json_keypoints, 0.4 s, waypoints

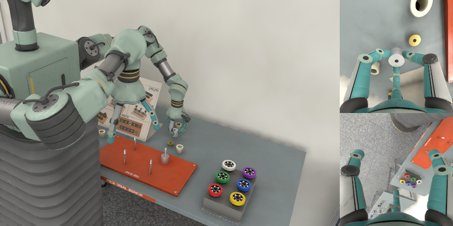R 383 15 445, 0 0 -100, 0 100 0, 142, tips 0 -82 147, 71 41 147, -71 41 147. L 272 588 54, 0 0 -100, 7 -100 0, 30, tips 0 23 145, 20 -11 146, -20 -11 145. Base. Camera 830 -643 971, -37 77 -52, 88 47 6
{"right": {"points": [383.3, 15.4, 565.1, 382.6, -65.7, 445.2, 383.1, 96.4, 445.0], "thumb": [0.0, -81.8, 146.7], "index": [70.7, 40.8, 146.7], "middle": [-70.7, 40.8, 146.7]}, "left": {"points": [271.8, 588.3, 173.7, 273.3, 563.4, 53.7, 270.0, 613.3, 53.7], "thumb": [0.0, 23.2, 145.2], "index": [19.8, -10.9, 145.5], "middle": [-20.3, -11.1, 145.3]}, "base": [0.0, 0.0, 0.000]}

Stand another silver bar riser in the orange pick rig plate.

{"right": {"points": [383.7, 15.0, 564.9, 383.1, -66.2, 445.0, 383.5, 95.9, 444.8]}, "left": {"points": [326.0, 482.0, 222.9, 318.7, 466.1, 102.9, 332.9, 498.1, 102.9], "thumb": [0.0, 15.5, 141.9], "index": [8.3, -4.9, 140.1], "middle": [-9.1, -5.3, 140.1]}}
